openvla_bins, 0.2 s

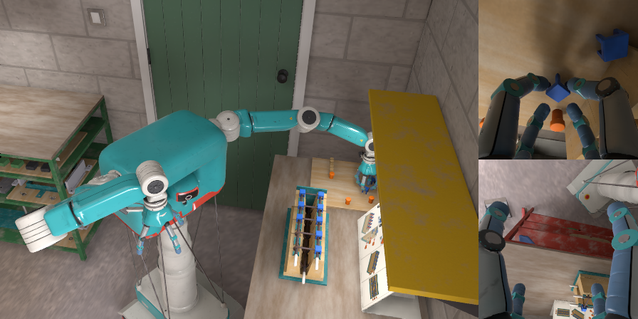R -218 212 1204, -1 78 63, 68 -45 57, 126, tips 0 -73 123, 72 0 123, 0 72 123, -72 0 123. L 546 113 1860, 3 85 52, 59 -44 68, 33, tips 0 23 123, 24 0 124, 0 -23 123, -23 0 123. Base. Camera 1287, 1 -78 -62

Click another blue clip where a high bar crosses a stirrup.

128 128 128 128 128 128 255 128 128 128 128 128 128 128 128 128 128 128 128 128 132 131 128 128 128 66 128 128 128 128 128 128 128 128 128 128 128 128 128 128 128
